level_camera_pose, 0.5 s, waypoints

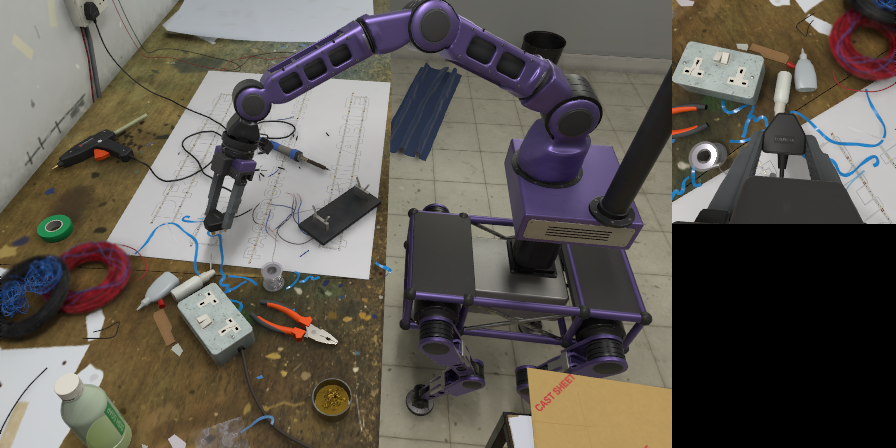R -237 724 723, -33 87 -37, -73 1 68, 43. Camera 860, 0 72 70, 100 0 0
R441681431467587463427501568043

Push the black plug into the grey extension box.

R439684402462587467435501576033
